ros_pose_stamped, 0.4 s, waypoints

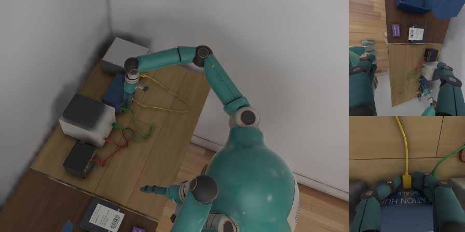R 610 -278 866, 2 4 -100, -2 100 4, 25, tips 0 -21 145, 12 21 147, -12 21 146. L 278 227 1185, 38 0 -92, 92 0 38, 126, tips 0 75 145, 12 -74 147, -12 -74 147. Base. Camera 253 540 2221, 8 -51 -86, -94 -33 11
right_pose: {position: {x: 0.6104, y: -0.2778, z: 0.8662}, orientation: {x: -0.011, y: 1.000, z: 0.022, w: 0.011}}
right_gripper: {position: 0.0252}
right_thumb: {thumb_x: 0.0000, thumb_y: -0.0215, thumb_z: 0.1449}
right_index: {index_x: 0.0115, index_y: 0.0210, index_z: 0.1467}
right_middle: {middle_x: -0.0115, middle_y: 0.0206, middle_z: 0.1464}
left_pose: {position: {x: 0.2775, y: 0.2275, z: 1.1854}, orientation: {x: 0.695, y: 0.692, z: 0.137, w: 0.139}}
left_gripper: {position: 0.1261}
left_thumb: {thumb_x: 0.0000, thumb_y: 0.0751, thumb_z: 0.1454}
left_index: {index_x: 0.0115, index_y: -0.0740, index_z: 0.1466}
left_middle: {middle_x: -0.0115, middle_y: -0.0740, middle_z: 0.1466}
base: {forward: 0.0000, left: 0.0000, turn_left: 0.000}

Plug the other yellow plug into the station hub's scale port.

right_pose: {position: {x: 0.6050, y: -0.2784, z: 0.8789}, orientation: {x: -0.011, y: 1.000, z: 0.022, w: 0.012}}
right_gripper: {position: 0.0439}
right_thumb: {thumb_x: 0.0000, thumb_y: -0.0323, thumb_z: 0.1457}
right_index: {index_x: 0.0115, index_y: 0.0314, index_z: 0.1468}
right_middle: {middle_x: -0.0115, middle_y: 0.0311, middle_z: 0.1464}
left_pose: {position: {x: 0.2777, y: 0.2278, z: 1.1853}, orientation: {x: 0.695, y: 0.692, z: 0.137, w: 0.139}}
base: {forward: 0.0001, left: 0.0000, turn_left: 0.000}
